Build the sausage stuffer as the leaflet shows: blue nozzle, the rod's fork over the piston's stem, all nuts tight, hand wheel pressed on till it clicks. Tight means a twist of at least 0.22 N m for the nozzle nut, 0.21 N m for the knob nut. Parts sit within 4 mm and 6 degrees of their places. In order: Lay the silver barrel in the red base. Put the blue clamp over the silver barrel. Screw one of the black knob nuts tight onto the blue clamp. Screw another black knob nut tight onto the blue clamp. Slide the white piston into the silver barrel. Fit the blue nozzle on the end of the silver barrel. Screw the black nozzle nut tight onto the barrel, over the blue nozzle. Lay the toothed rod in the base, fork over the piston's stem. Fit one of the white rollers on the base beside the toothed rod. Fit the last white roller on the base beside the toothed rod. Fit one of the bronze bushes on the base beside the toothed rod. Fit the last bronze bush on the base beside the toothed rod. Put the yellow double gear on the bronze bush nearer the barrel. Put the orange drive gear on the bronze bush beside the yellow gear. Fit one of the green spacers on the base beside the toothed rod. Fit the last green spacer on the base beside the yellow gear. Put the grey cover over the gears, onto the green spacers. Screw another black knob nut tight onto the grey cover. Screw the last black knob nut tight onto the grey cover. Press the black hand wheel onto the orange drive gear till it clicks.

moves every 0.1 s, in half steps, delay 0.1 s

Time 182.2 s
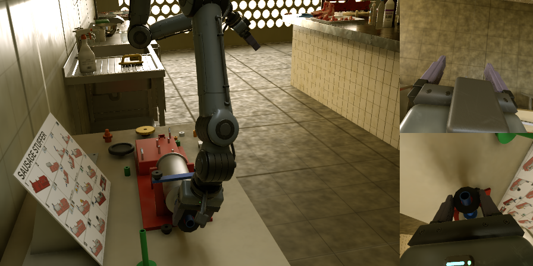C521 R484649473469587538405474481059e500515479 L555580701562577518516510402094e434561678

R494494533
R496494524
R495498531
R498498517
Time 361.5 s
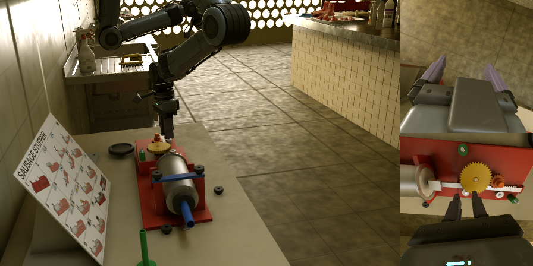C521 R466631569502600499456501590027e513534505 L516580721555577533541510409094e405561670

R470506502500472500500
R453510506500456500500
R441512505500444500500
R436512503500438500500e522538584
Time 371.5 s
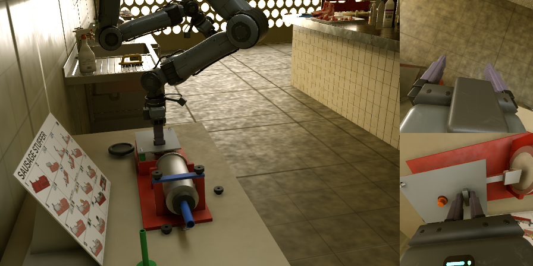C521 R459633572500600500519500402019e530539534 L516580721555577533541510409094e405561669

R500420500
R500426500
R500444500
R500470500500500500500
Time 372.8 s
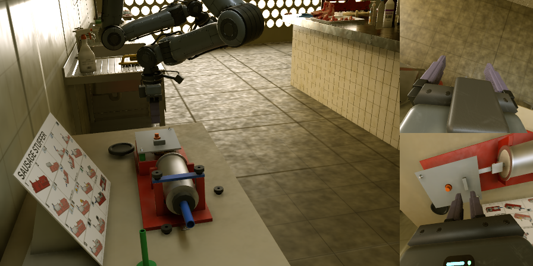C521 R456618571500600500512500401019e518536513 L525580715558577529534510406094e411561673

B500500434
B500500430
B500500429
B500500431
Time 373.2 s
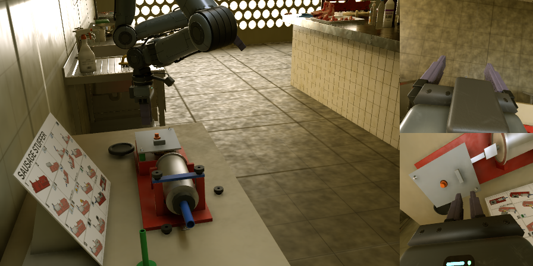C521 R447618568500600500488500401019e496536499 L548580692563577515511510401094e426561678

B500500436
B500500445
B500500456
B500500469
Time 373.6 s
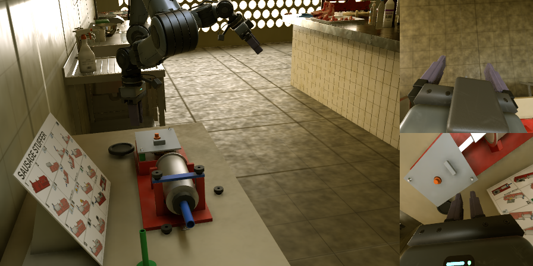C521 R441618567500600500473500404019e476536491 L560580674564577505495510401094e438561679

B500500483
hold
hold
hold
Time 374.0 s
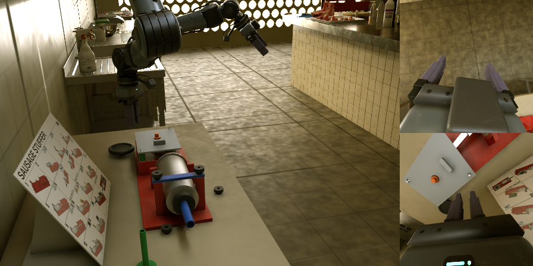C521 R439618567500600500468500405019e473536490 L563580668564577502491510401094e440561679

hold
R518500490500498500500
R542500476500496500504
R564500461500494500500
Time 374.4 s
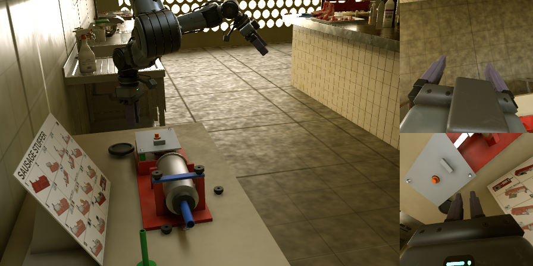C521 R444618565500600500470500405019e471533486 L563580668564577502491510401094e440561679

R581500452500494500507
R590500448500494500500
R590500448500492500503
R589500449500492500500
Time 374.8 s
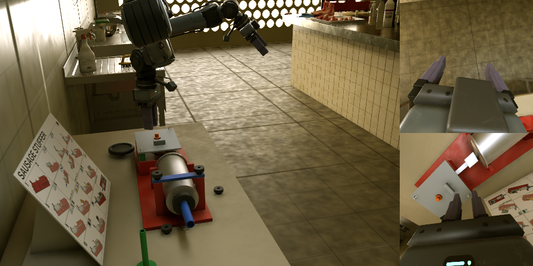C521 R462618554500600501475501403029e469524478 L563580668564577502491510401094e440561679

R589500449500492500503
R590500448499492499500
R590500448499494499503
R589504449499494501500
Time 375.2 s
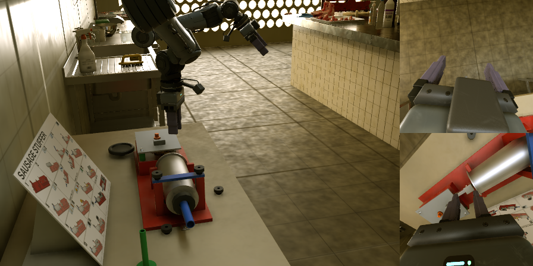C521 R482618543501600500480500402035e472515474 L563580668564577502491510401094e440561679

R588510451499492501503
R582528454500490500500
R572550458500490500504
R553572470500492500500
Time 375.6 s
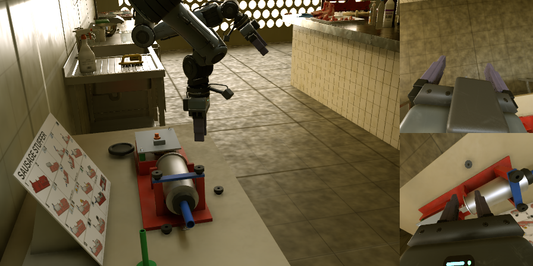C521 R499623533500600500486500401042e476514474 L563580668564577502491510401094e440561679

R538588480501492499500
R521596487499492499500e521540533
R515594490499494499500
R511572494
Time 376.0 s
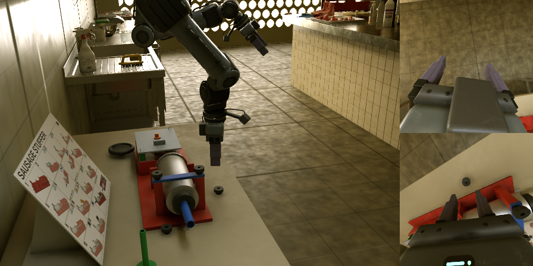C521 R506642529500600500492500400042e480523481 L563580668564577502491510401094e440561679

R503544497500498500503
R500520500
hold
hold
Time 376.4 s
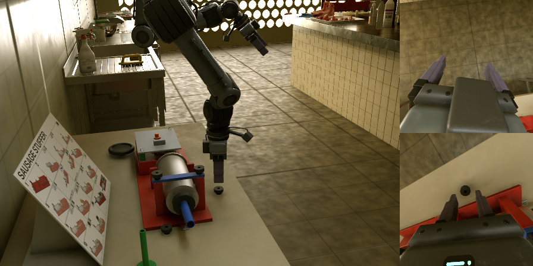C521 R507651529500600500494500400045e481526484 L563580668564577502491510401094e440561679

hold
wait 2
R499518501
R499536504
R499540504
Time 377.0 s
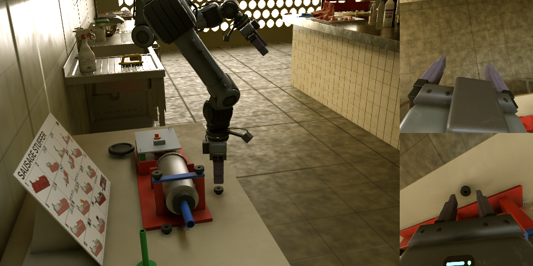C521 R507655529499600500494500400045e481528486 L563580668564577502491510401094e440561679

R501536501
R499530499
R499524501501500499500
R500512500
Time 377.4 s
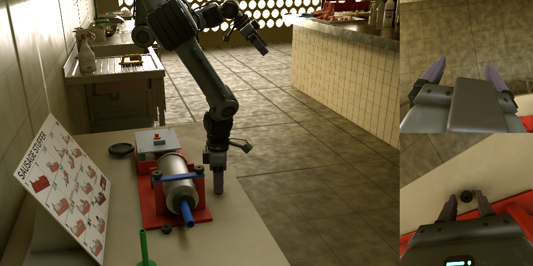C521 R507661529500600500494500400045e481532490 L563580668564577502491510401094e440561679

hold
hold
R500500500500500500469
hold
hold
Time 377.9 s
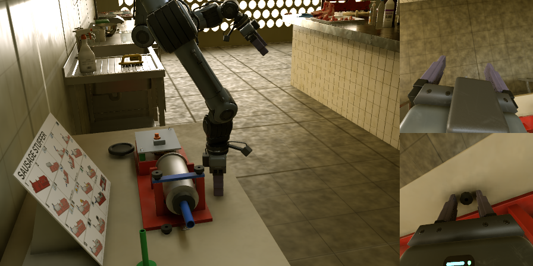C521 R507662529500600500494500400040e481532490 L563580668564577502491510401094e440561679

hold
hold
hold
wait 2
R500482500
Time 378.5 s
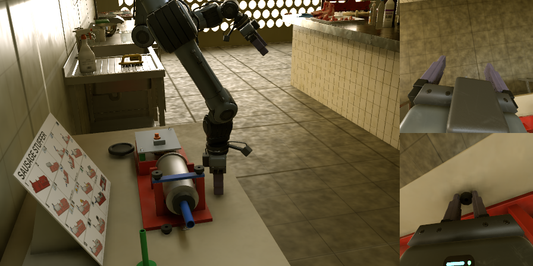C521 R507662529500600500494500400028e481532490 L563580668564577502491510401094e440561679

R499464504500496500500
R488454524500482500500
R472450553500464500500
R458454576500450500500
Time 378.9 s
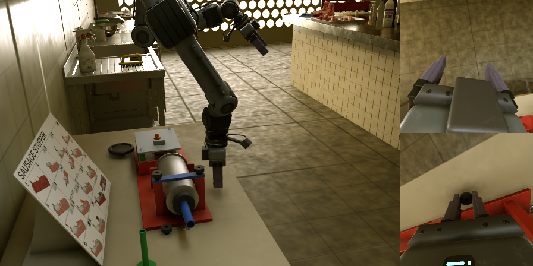C521 R505654533500600500503500400028e482528487 L563580668564577501491510401094e440561679

R455458586500442500500
R453462591499440501500
R452464592499440501500e538510538
R452464592500440500500
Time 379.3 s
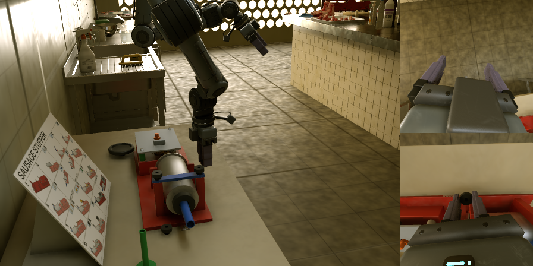C521 R495645552500600500546500411028e488529492 L563580668564577502491510401094e440561679

R453462591500440500500
R452462589499440501500
R453462591500440500500
R453462591500440500500
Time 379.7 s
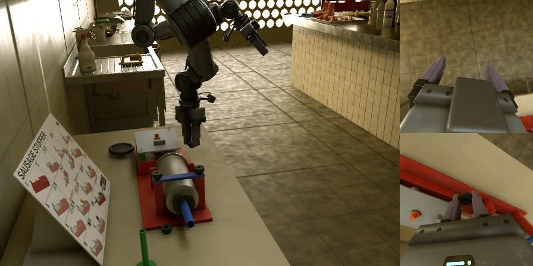C521 R483635575500600500584500446028e496534505 L563580668564577502491510401094e440560679

R450464591499440501500
R452464592499440501500
R452462592500440500500
R453466591500440500500e531506631
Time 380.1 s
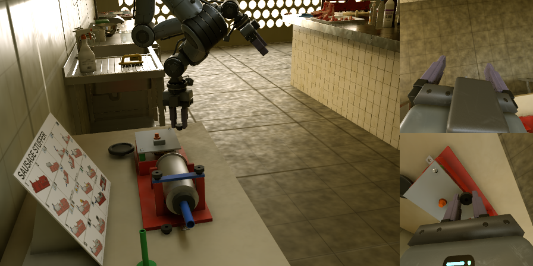C521 R472627595500600501600500490028e502539528 L563580668564577502491510401094e440560679

R454476583499444501500e540484642
R472500556500462500500e530476602
R488520522500484500500e508488544
R497520500
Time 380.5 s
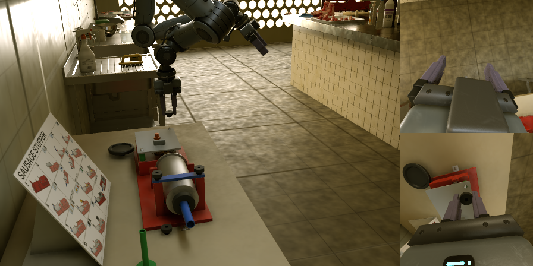C521 R465626607501600500598499519028e507536550 L563580669564577502491510401094e440561679

hold
hold
R500498500500500500500
hold
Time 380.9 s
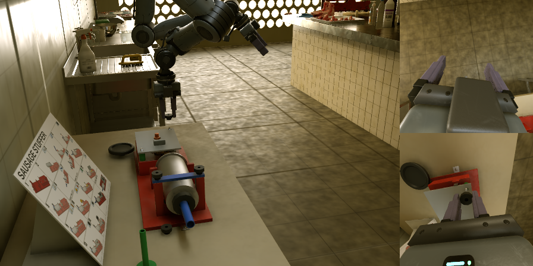C521 R465627607500600500598500519028e507536549 L563580668564577502491510401094e440561679

R500502500
R500516500
R499528501
R499532501
R500528500
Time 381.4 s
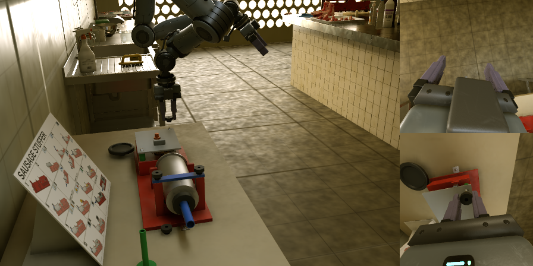C521 R465632608500600500598500519028e506538549 L563580668564577502491510401094e440561679

R501520499
R500514500
R499510501
R500508500
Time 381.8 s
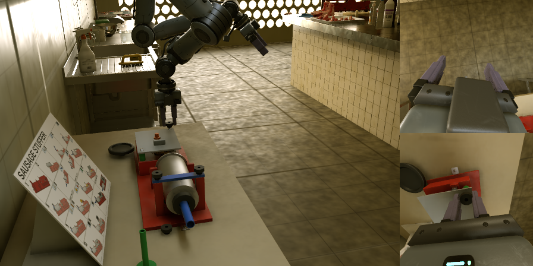C521 R465636607500600500598500519028e505538549 L563580668564577502491510401094e440561679

hold
hold
R500502500
R501502501500508500500
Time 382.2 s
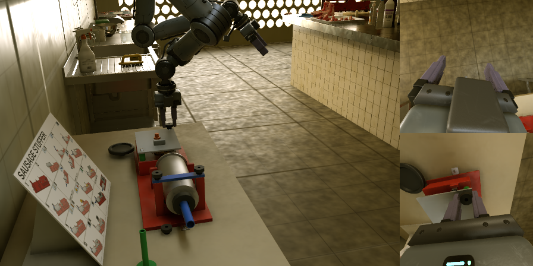C521 R465636607500600500598500519028e505538549 L563580668564577502491510401094e440561679

R501502501500546500500
R501502501500588500500
R501502501500606500500
R499502501500610500500
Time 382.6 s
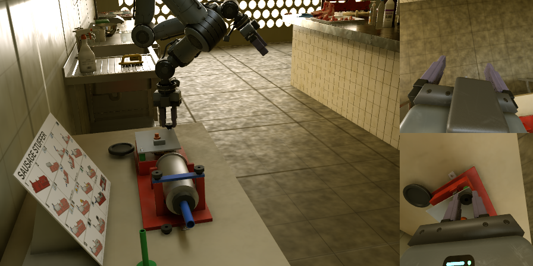C521 R465636607500600500594500466028e499544543 L563580668564577502491510401094e440561679

R499502501500612500500
R499502501500612500500
R499502501500610500500
R499502501500610500500
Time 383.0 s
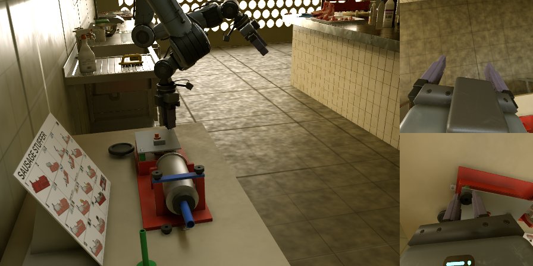C521 R465636607500600500528500404028e486552535 L563580668564577501491510401094e440561678

R499502501500612500500
R499502501500612500500
R499502501500610500500
R499502501500610500500
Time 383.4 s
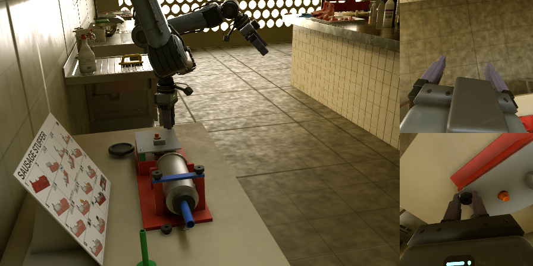C521 R465636607500600500447500415028e470557530 L563580668564577501491510401094e440561678

R500502503500612500500
R500502503500612500500
R500502503500610500500
R500502503500610500500
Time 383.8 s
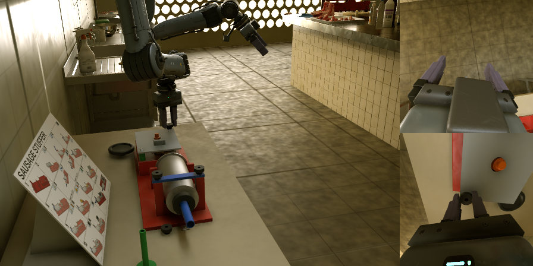C521 R465636607500600500404500473028e455560526 L563580668564577501491510401094e440561678

R500502503500612500500
R500502503500612500500
R500502503501612499500
R500502503501612499500
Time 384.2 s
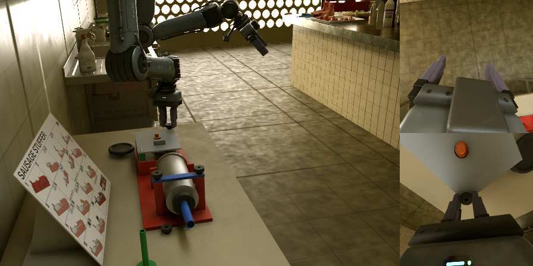C521 R465636607500600500422500562028e446560523 L563580668564577502491510401094e440561679

R500500503500610500500
R501500501500610500500
R501500501500610500500
R501500501500612500500
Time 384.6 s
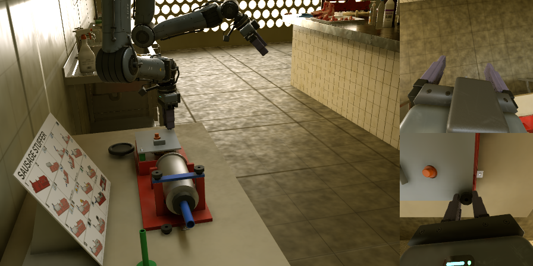C521 R465636607500600500483500599028e440559523 L562580668564577502491510401094e440561679

R501500501500612500500
R501500501500610500500
R501500501499608499500
R501500501499608499500e488502516
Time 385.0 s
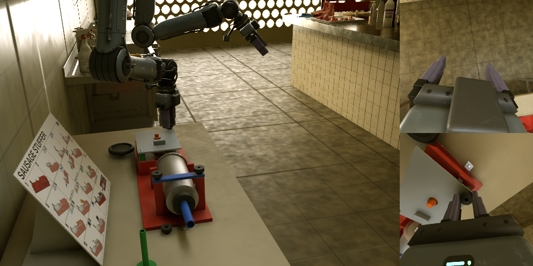C521 R465636607500600499570500571028e435560526 L563580668564577502491510401094e440561679

R500500500500608500500
R500500500500610500500
R500500500500610500500
R500500500500608500510e470500535
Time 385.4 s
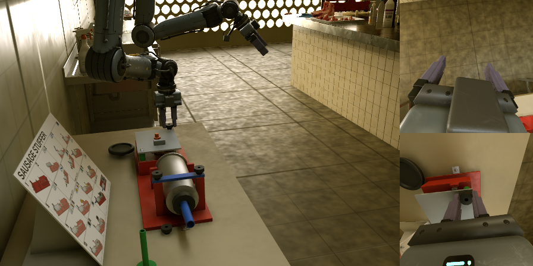C521 R465637608500600499600500505028e430560532 L563580668564577502491510401094e440561679

R500500500500608500500
R500500500501600499500
R499500501500562500500
R497500500
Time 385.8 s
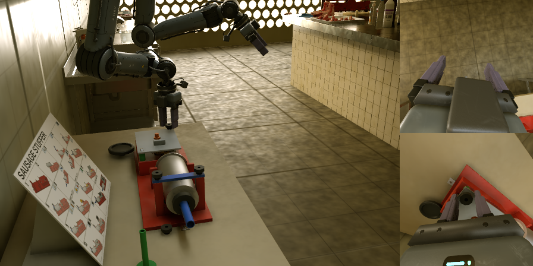C521 R465636608500600500581500441038e422559541 L562580668564577502491510401094e440561679

R501500499499502499500
hold
hold
hold
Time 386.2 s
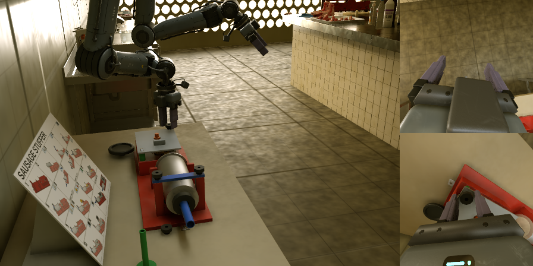C521 R465637607500600499580499440038e423559541 L563580668564577502491510401094e440561679

hold
hold
R501502501503492500500
R501502501503454500500e513502474
R500500500500412500500
